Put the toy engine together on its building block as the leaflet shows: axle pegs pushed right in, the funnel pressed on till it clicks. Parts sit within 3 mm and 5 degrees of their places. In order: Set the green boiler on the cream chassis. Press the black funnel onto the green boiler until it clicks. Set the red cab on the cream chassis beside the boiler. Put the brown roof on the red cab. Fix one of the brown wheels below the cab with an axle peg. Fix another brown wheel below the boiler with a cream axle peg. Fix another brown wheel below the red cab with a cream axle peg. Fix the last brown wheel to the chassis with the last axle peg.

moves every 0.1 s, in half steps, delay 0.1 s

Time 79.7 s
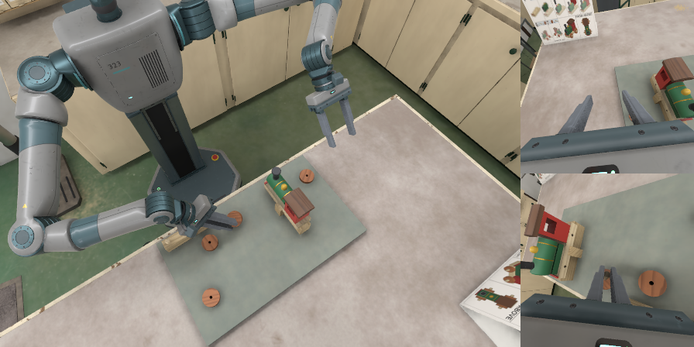C562 R474738325564577508435559452014e348693308 L564700381536575444416500446071e552646502

R492510479549500488500
R492512479547500488500
R492512479547502488500
R492514481547502486500
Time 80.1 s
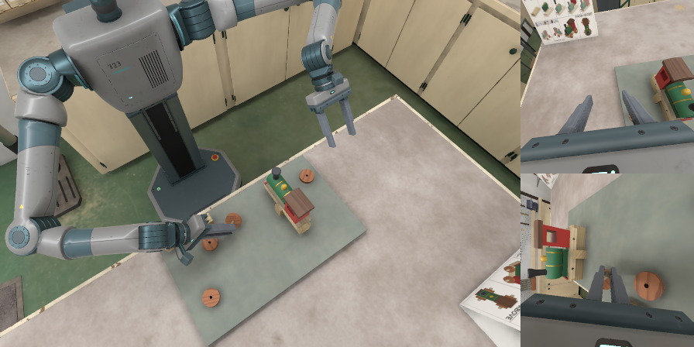C562 R474739322569567529440575471014e342697310 L564700381536575444416500446071e552646502

R493510483547502486500
R495488488535502491500
R498460494522506496500
R506438498518516503500
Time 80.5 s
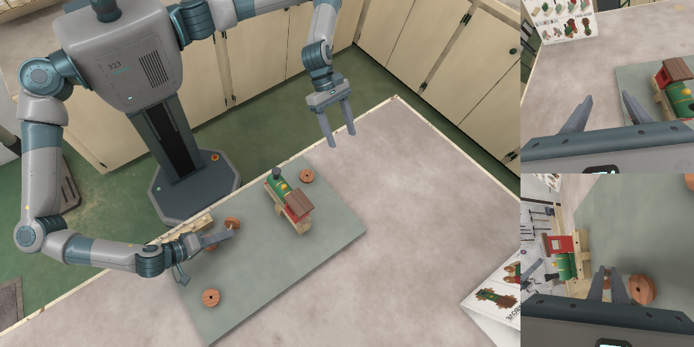C562 R473740319573553542445583491014e341705313 L564700380536575444416500446071e552646502

R512434499525526506500
R528442500531532506500
R544456497535534505500
R558474498534534503500
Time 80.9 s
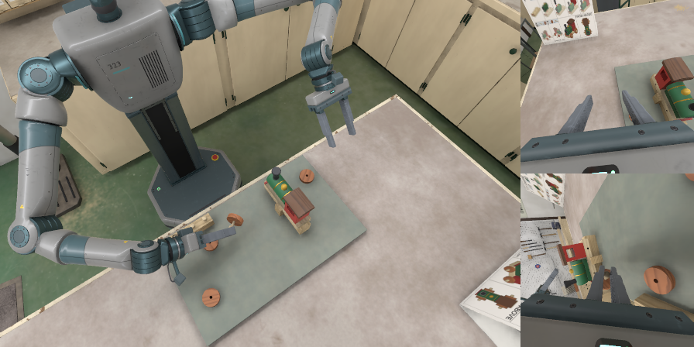C562 R476730319578550539443581510014e340701312 L564700381536575444416500446071e552646502

R568492497532536504500
R574510498527540508500
R576522498521542514500
R578528500517544517500
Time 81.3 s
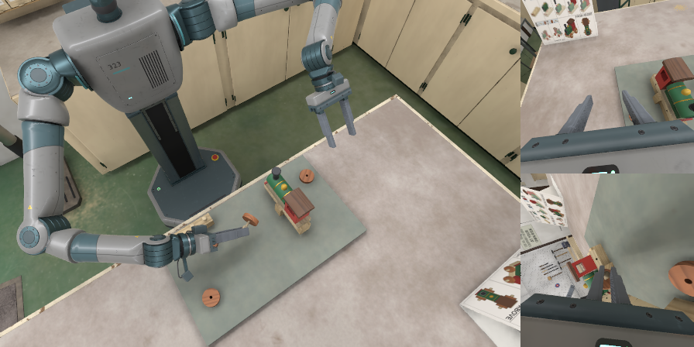C562 R487730318583546531445575536014e346702312 L564700380536575444416500446071e552646502

R576532500515544517500
R577534504517544517500
R575534506517542517500
R567526513515536513500
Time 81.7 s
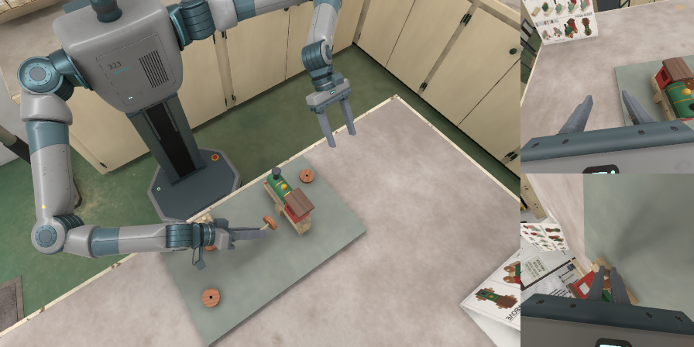C562 R501736318584553515449565556014e357700311 L564700381536575444416500446071e552646502

R554516518511528509500
R533506515
hold
hold
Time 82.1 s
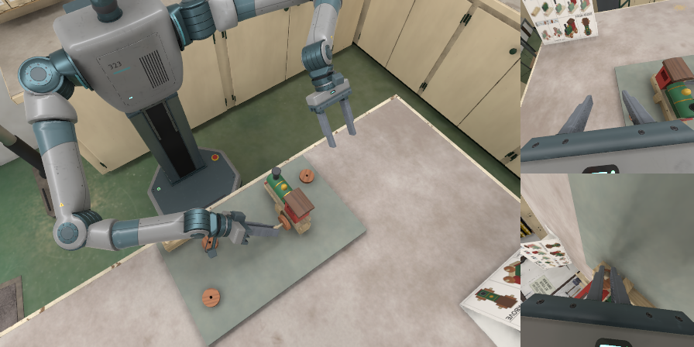C562 R510739320582556506455559567014e368704315 L564700381536575444416500446071e552646502

hold
hold
hold
hold
R498498502500502500500
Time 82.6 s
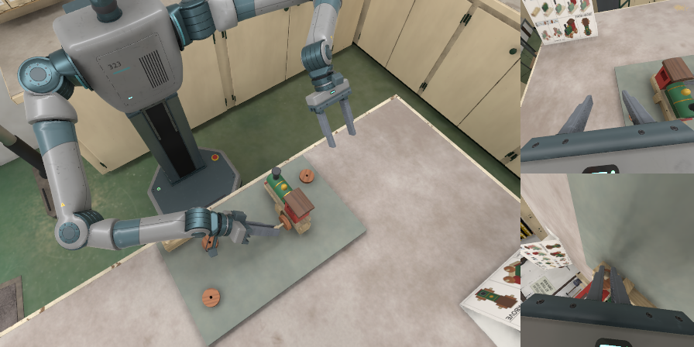C562 R510739320582556506455559567014e369704315 L564700380536575444416500446071e552646502

hold
R500496504500502502500
R502496506498502502500
R507494508
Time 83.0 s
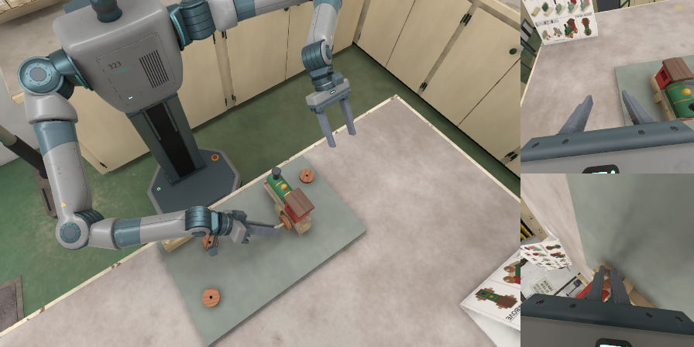C562 R510739321582557505455558568014e369704315 L564700381536575444416500446071e552646502

R509496509
R511498511e518496503
R511498511
hold
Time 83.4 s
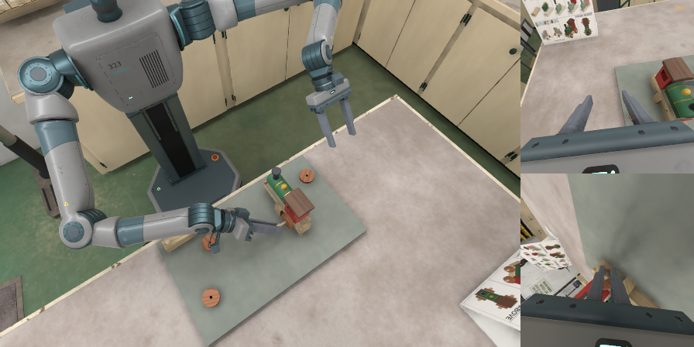C562 R512739322582557504455559568014e371704316 L564700381536575444416500446071e552646502

hold
hold
hold
R507498508
R515498513
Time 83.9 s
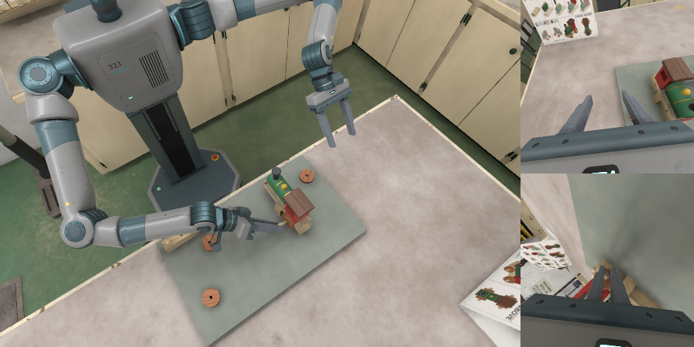C562 R513739323582557504455559568014e372704316 L564700381536575444416500446071e552646502

R521498516
R521498516
R513498513
hold
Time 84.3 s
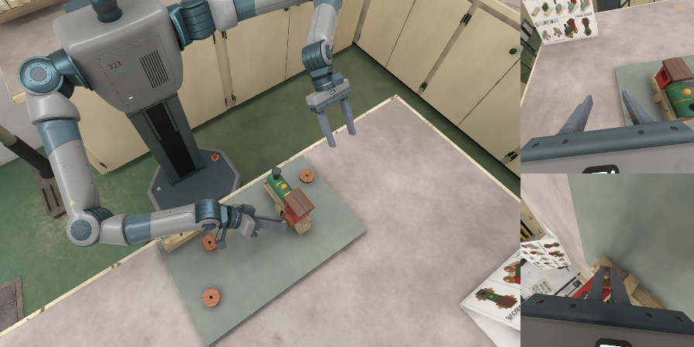C562 R517739325582557504455559568014e376705317 L564700381536575444416500446071e552646502

hold
hold
hold
hold
R500496504500500500516
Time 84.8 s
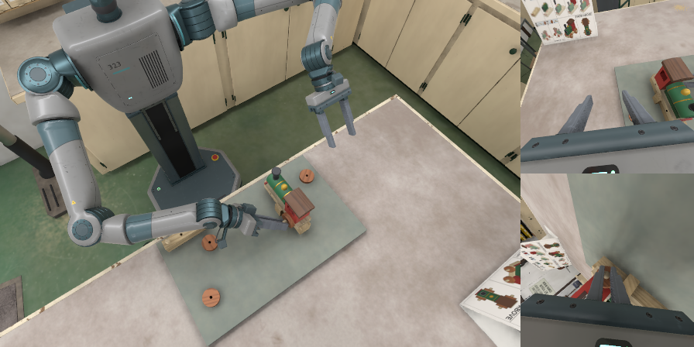C562 R517739325582557504456559568014e377705318 L564700380536575444416500446071e552646502

hold
hold
R498498502
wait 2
R477492492
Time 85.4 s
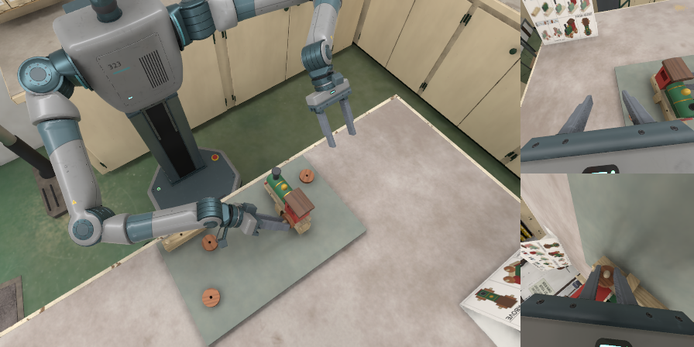C562 R517739325582558504455559568030e377705318 L564700381536575444416500446071e552646502

R456488481498498500500e460488481
R439484467488494501500e446476472
R435482459474486500500e447466468
R440480452464482501500e451456468
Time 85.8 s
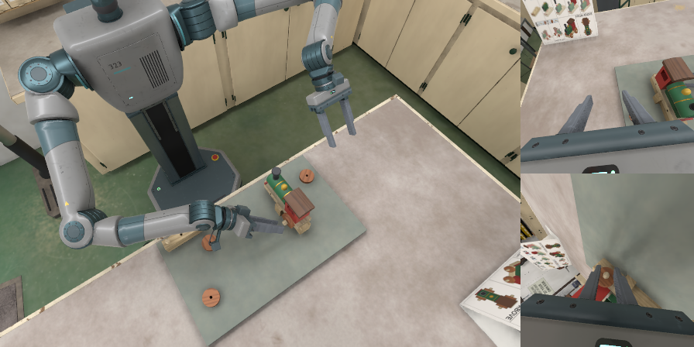C562 R511737322581558503454561565030e372703316 L564700381536575444416500446071e552646502

R446480448458478503500
R452480448456478505500
R453480443454476506500
R454482445454476506500
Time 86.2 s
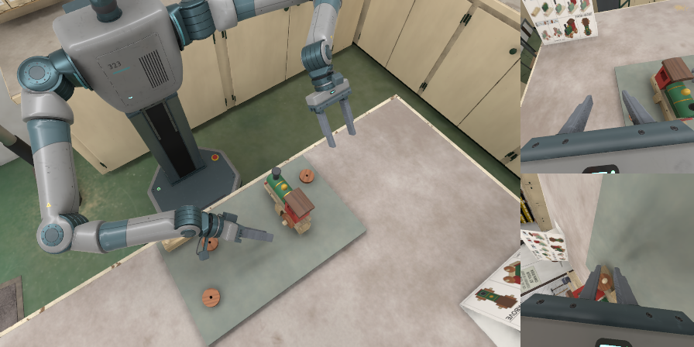C562 R502734314580560499446573543030e364696310 L564700381536575444416500446071e552646502

R451480444456476505500
R452480448456476507500e466446477
R450480450456476507500e466446479
R448480456456476507500e464446481
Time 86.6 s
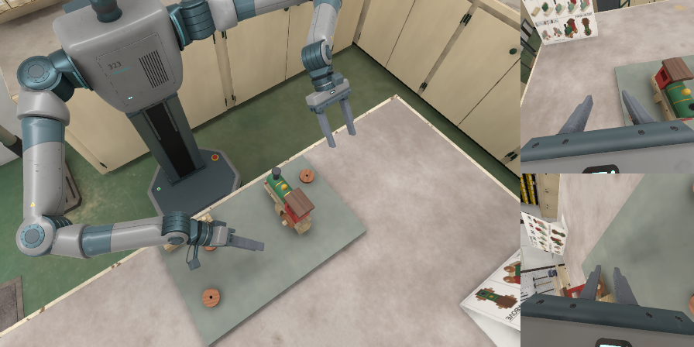C562 R495731304578562494439578516030e357688307 L564700380536575444416500446071e552646502

R443482462457476509500
R439482469457476509500
R434484475459474511500
R429484483459474511500
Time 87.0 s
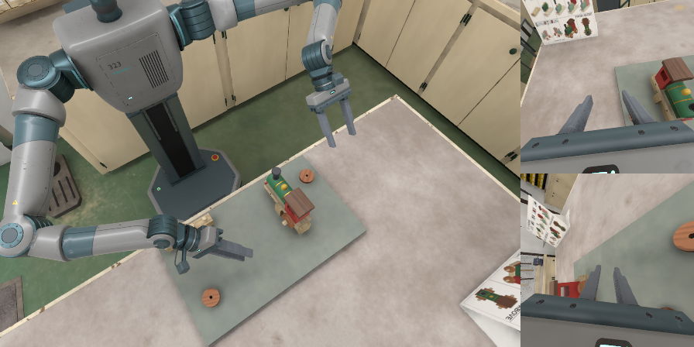C562 R486729298576564489435575488030e350680304 L564700381536575444416500446071e552646502

R423484490459474511500
R418484498459474513500e437458495
R412484507459472513500e436456497
R407484515461472513500e430454499
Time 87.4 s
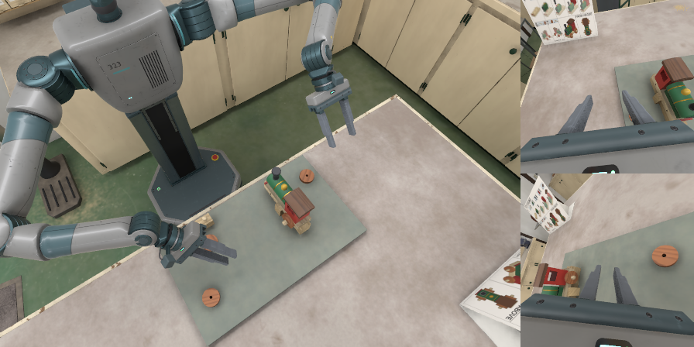C562 R474726297573566485434564461030e340674303 L564700380536575444416500446071e552646503

R404488524461472515500
R398488530461472515500
R396490534461472515500
R393490536463470515500
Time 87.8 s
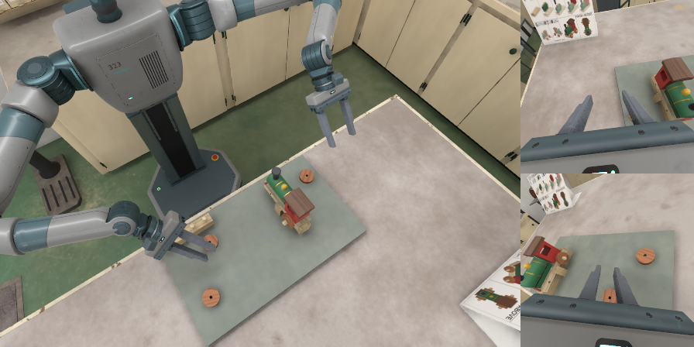C562 R458724300570568481437547438030e328668303 L564700381536575444416500446071e552647503

R391494541463470517500e417466518
R391498541463470519500
R391500541463470519500
R395510538465470519500
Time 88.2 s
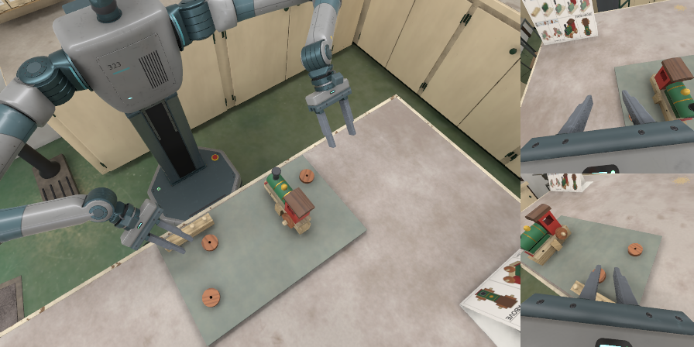C562 R440723307567570477446525420030e314663307 L564700380536575444416500446071e552647502

R402518534467470519500
R426534524471476516500
R453542516479482512500e475508512
R477534508487488507500
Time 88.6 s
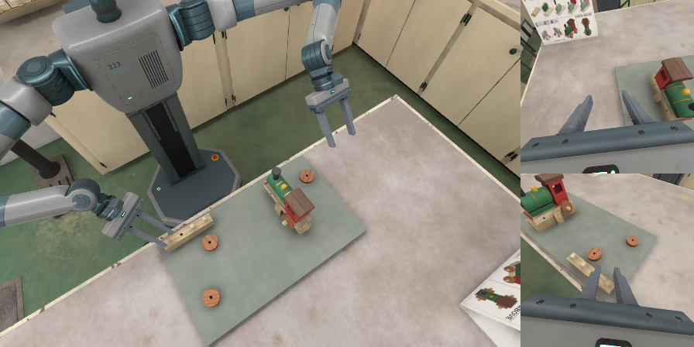C562 R425727312564572474458505409030e301661312 L564700381536575444416500446071e552647502

R492518505
R496506502498498502500
hold
hold
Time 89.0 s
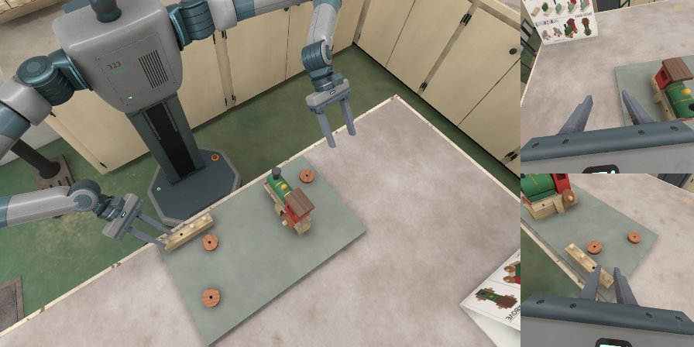C562 R424731312563573474461500408030e300662312 L564700380536575444416500446071e552646502

R500502502
R500508502
R500514502
R500516502
R498520502
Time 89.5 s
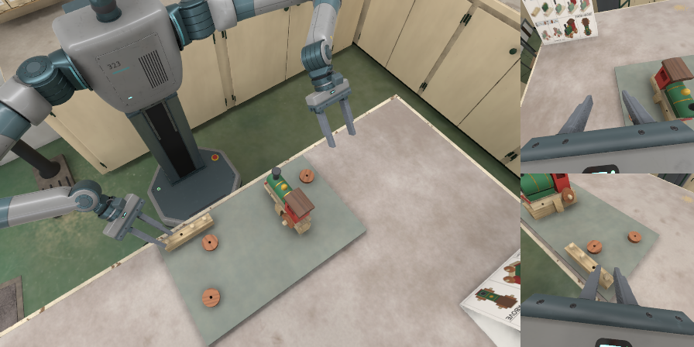C562 R424732313563573474461500408030e301663312 L564700380536575444416500446071e552646502

R498524500
R498518500
hold
hold
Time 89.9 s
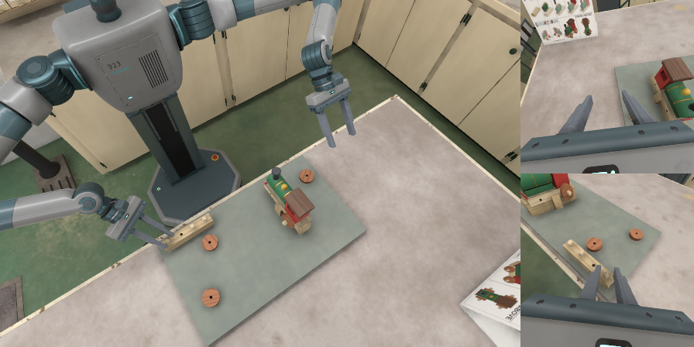C562 R424736313563573474461500408030e301666312 L564700380536575444416500446071e552646502

R498500502
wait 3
R498498500500500500470
hold
hold
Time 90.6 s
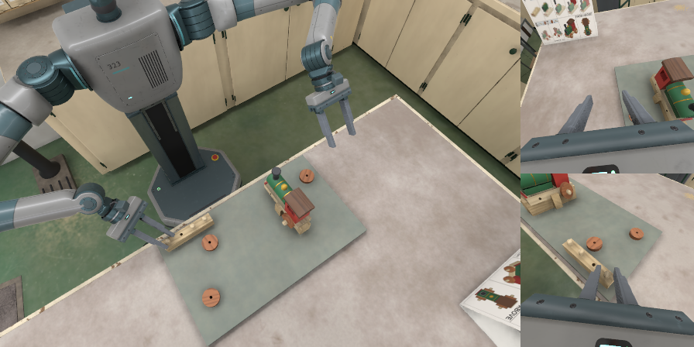C562 R424736313563573474461500408022e301666312 L564700380536575444416500446071e552646502

hold
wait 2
R498474502
R498448502
R500422500e496450496
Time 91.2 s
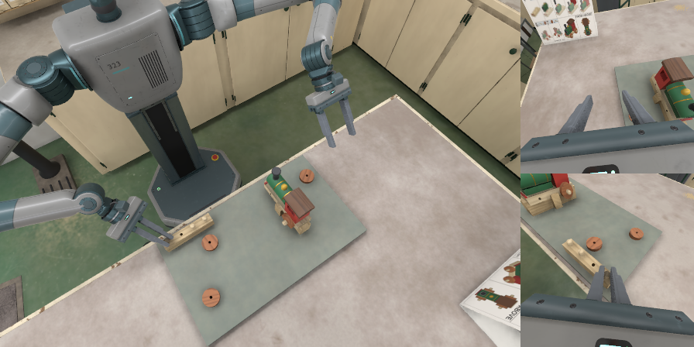C562 R424735313563573474461500408014e301666312 L564700380536575444416500446071e552646502

R502408496500504500500
R512394479500512500500
R527388458500522500500
R545394438500526502500e566444473
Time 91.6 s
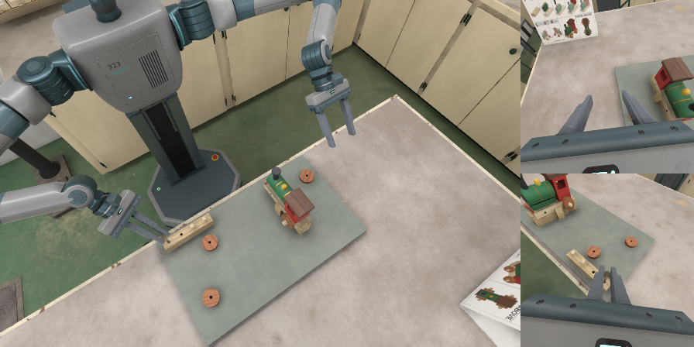C562 R425722311562573472459500409014e301658312 L564700380536575444416500446071e552646502

R560408425500528502500e580446468
R575438412500524500500e592460469
R581468401500522500500e592478471
R584494393498518498500e594494475
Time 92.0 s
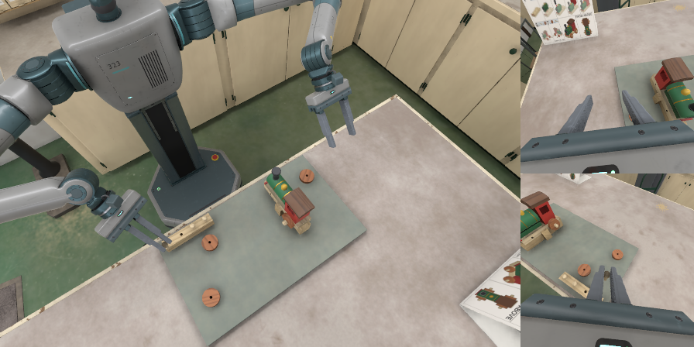C562 R434706300557574464446500416014e312649307 L564700380536575444416500446071e552646502

R582508387498518498500e590506477
R579518386498520498500e597510480
R577524386498522500500
R576536392498528500500
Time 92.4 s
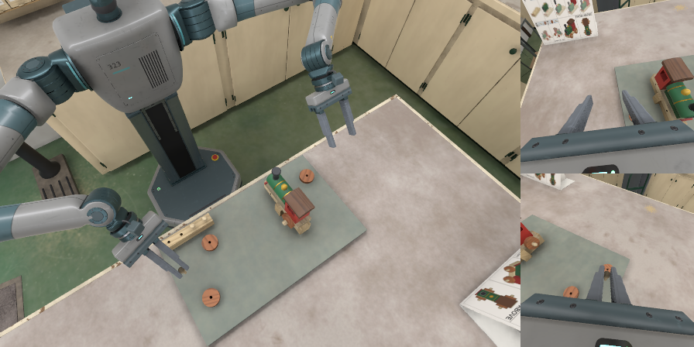C562 R448706281553574458438501422014e327648303 L564700380536575444416500446071e552646502

R571544404498534500500
R548558440498540498500
R523568482498546498500e588544499
R500578520496548498500e576548502
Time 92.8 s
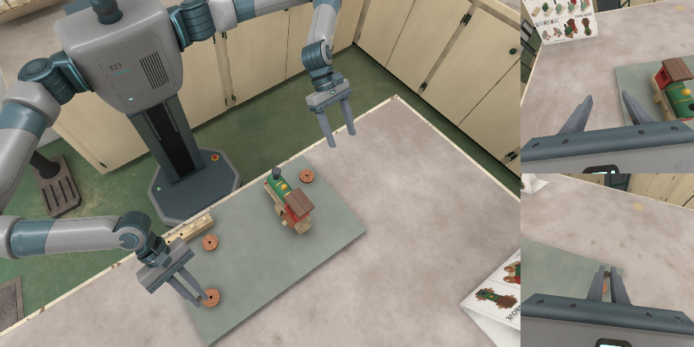C562 R459713265544574450425500434014e344652301 L564700380536575444416500446071e552647502

R487582539498546500500
R487578533498536500500
R491564517500524500500
R494542504
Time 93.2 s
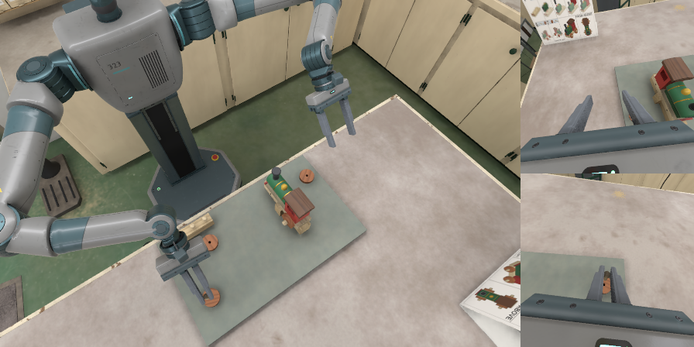C562 R459726269531574440411500455014e355660301 L564700381536575444416500446071e552646503

hold
R496506502500502500500
hold
hold
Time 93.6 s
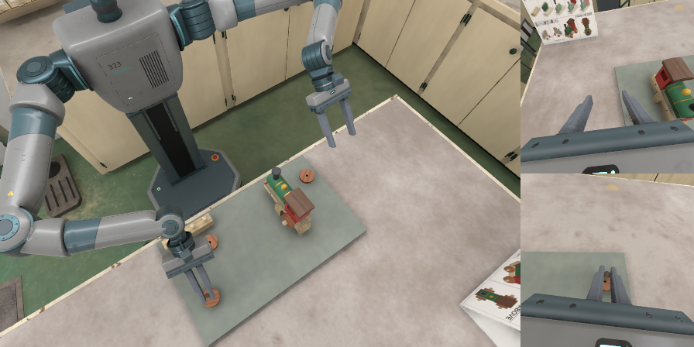C562 R459732269527574438408500460014e357664301 L564700380536575444416500446071e552646502

hold
hold
hold
hold
hold
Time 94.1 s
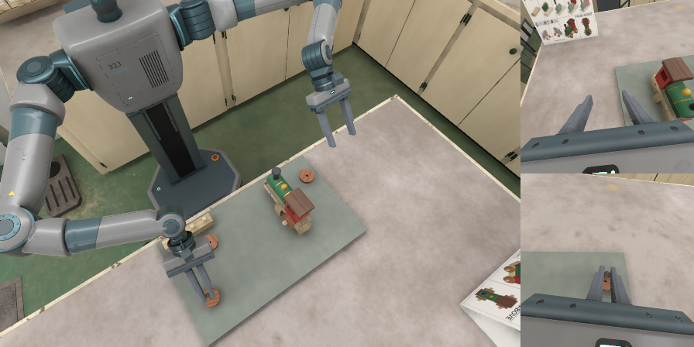C562 R459732270527574438408500460014e358664301 L564700381536575444416500446071e552646502

R496498500
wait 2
R494502500
R494506500498500498500
R494508502
R496510502
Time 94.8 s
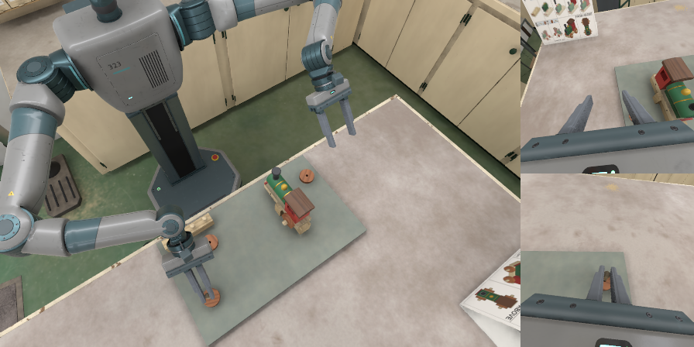C562 R459733270527573438408500460014e357665301 L564700381536575444416500446071e552646502

R498512502
R498514500
hold
hold
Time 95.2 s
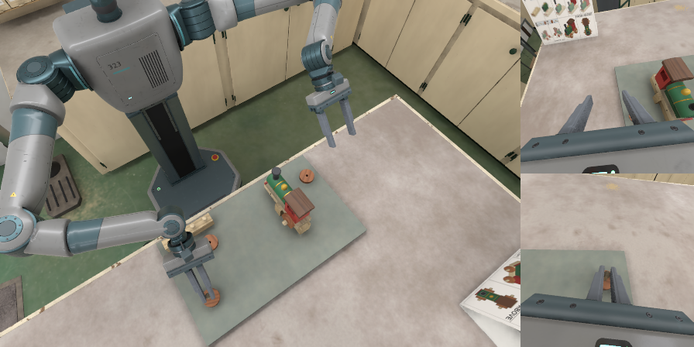C562 R459735270527573437408500460014e357666302 L564700381536575444416500446071e552646502

hold
hold
hold
hold
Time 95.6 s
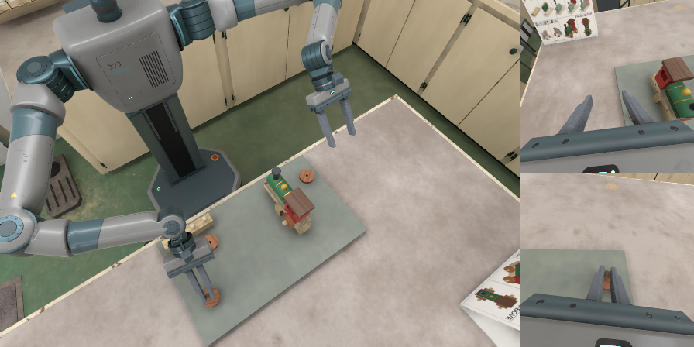C562 R459735270527573437408500460014e357667302 L564700381536575444416500446071e552646502

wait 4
R496508502
R496516500502500498500
R494516494513500491500
R489508489527500482500e458504497
R485498485536500475500e438498497
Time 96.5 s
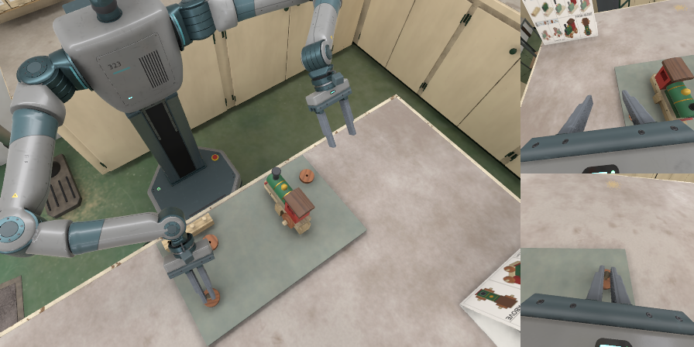C562 R458737270528574438408502460014e357668302 L564700381536575444416500446071e552646502

R483496483540498471500e430498497
R485496483540498471500
R484496481542500469500
R484498481542500471500
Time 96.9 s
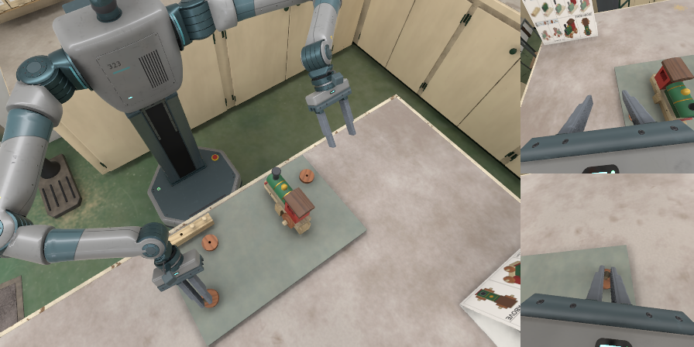C562 R456737267540580455410524462014e345668301 L564700381536575444416500446071e552646502

R484500481542500471500
R484502481540500471500
R484504481540500471500
R484506481540502471500
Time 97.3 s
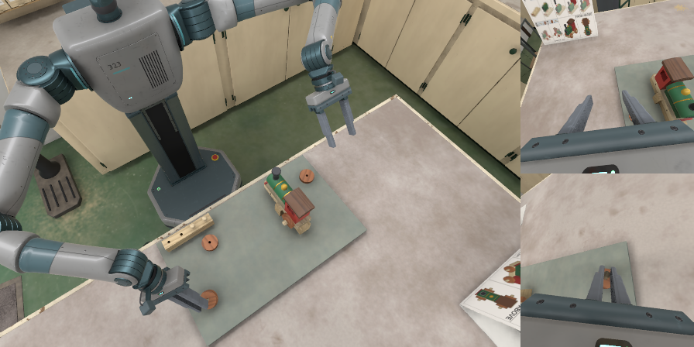C562 R454737264554580475417547471014e336670302 L564700381536575444416500446071e552646503

R484506481540502471500
R484508481540502471500
R485510483540500471500
R487512483540500471500
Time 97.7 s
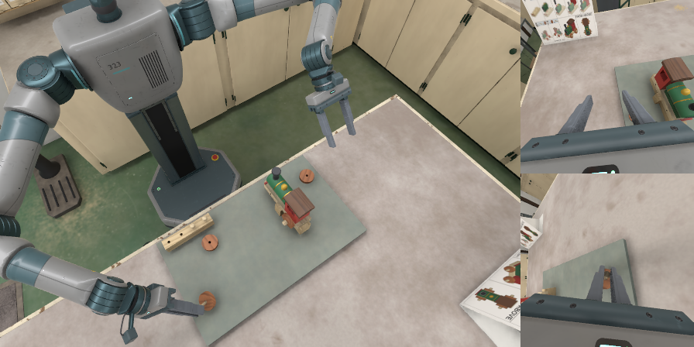C562 R452738261567574492426566485014e331676304 L564700381536575444416500446071e552646502

R487512485540500469500
R489514489540500469500
R489508491540500471500
R494486500533502479500
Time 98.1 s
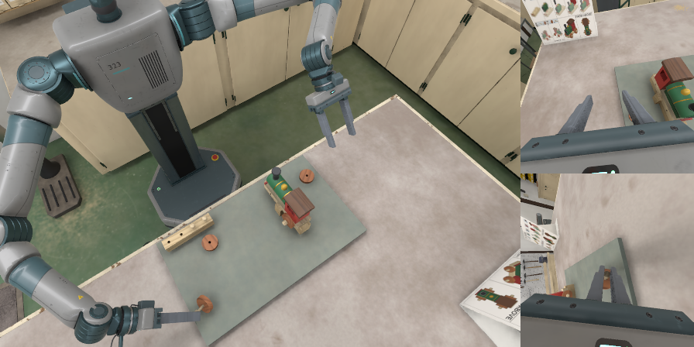C562 R450740258579561508439579502014e331686307 L564700380536575444416500446071e552646502

R503460516523506490500
R518444551522510498500
R531442586528514502500
R543458615534516501500
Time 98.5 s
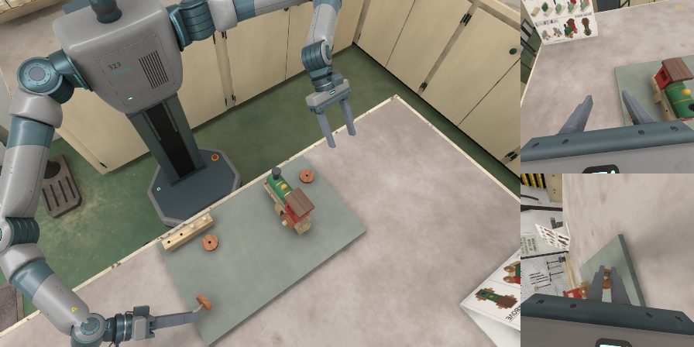C562 R450736260584552514446583517014e331689308 L564700380536575444416500446071e552646503

R550474627536518501500
R555488634538516501500
R555496636536516503500
R555502636533514505500e517472489
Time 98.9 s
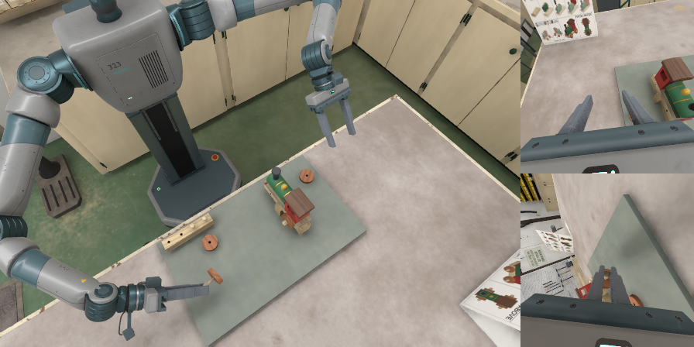C562 R459731279585550516448577538014e326686308 L564700381536575444416500446071e552646503

R555506634527514510500e533452481
R552510628521514514500e550436476
R552512622519512517500e566422473
R547512615517512515500e573438478
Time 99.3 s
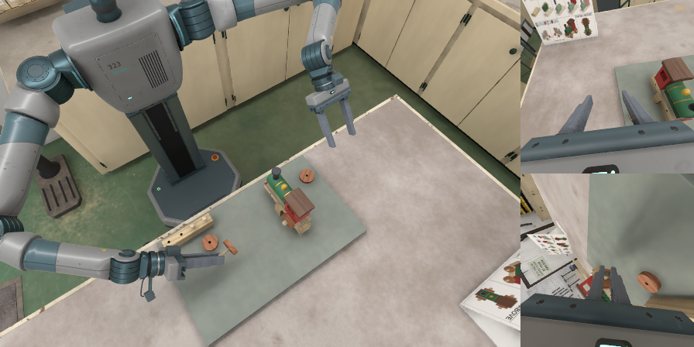C562 R469732300584551517449567554014e330679305 L564700380536575444416500446071e552646502

R547512611517510515500e567478489
R547514609517512515500e564528501
R553516614519512515500
R559518616519514515500
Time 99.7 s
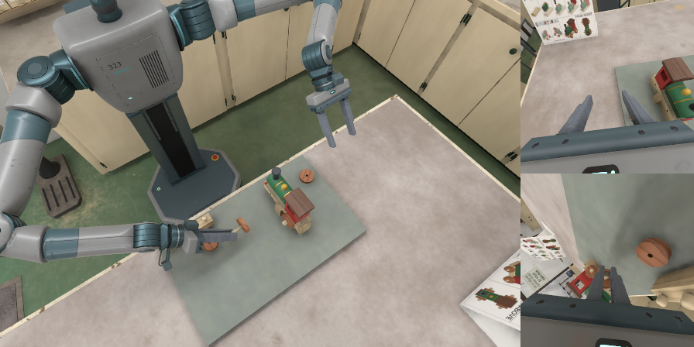C562 R477735319580557517447557563014e341673303 L564700380536575444416500446071e552646502

R565514611519514513500e586584523
R564512599517514513500e583598534
R558508578515512509500e571594537
R544504553e555578534
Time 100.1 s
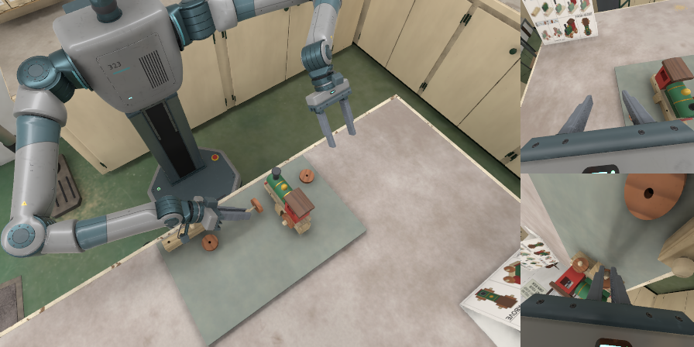C562 R488738337577562517448545573014e354686306 L564700381536575444416500446071e552646502

R526500528e532546522
Re517524513
hold
hold
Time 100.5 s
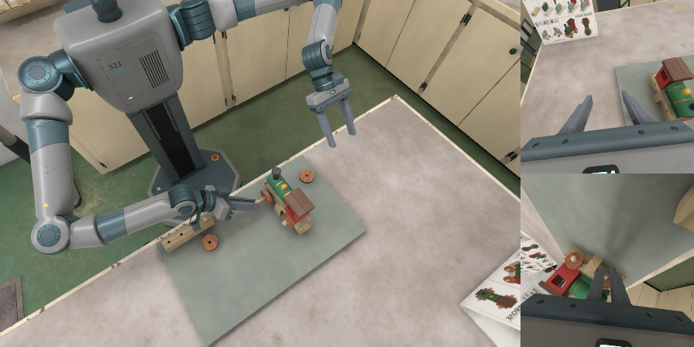C562 R494738344576563517449541576014e360696310 L564700381536575444416500446071e552646502

R498498500500500500500
hold
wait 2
R504496506
R511496511498502502500e523514510
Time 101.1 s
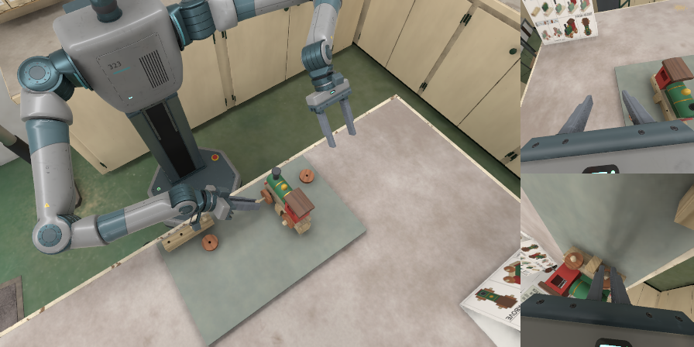C562 R494739344576563517449541576014e361696310 L564700381536575444416500446071e552646502

R517496515e527524514
R515498513e525528516
R509500507e515520511
R502498504e509510507
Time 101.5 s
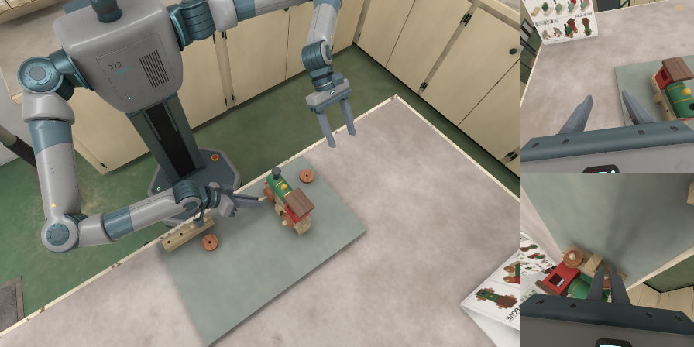C562 R497738345575564516449540576014e364699312 L564700381536575444416500446071e552646502

hold
hold
hold
R498498502
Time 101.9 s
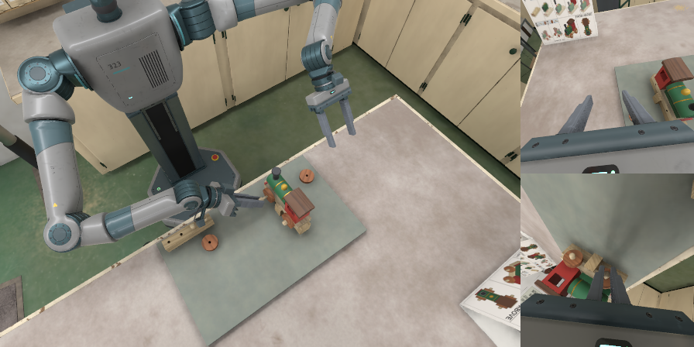C562 R498738346575564516449541576014e365700312 L564700381536575444416500446071e552646502

hold
hold
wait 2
R504498506e510508505
R513498511e519518513
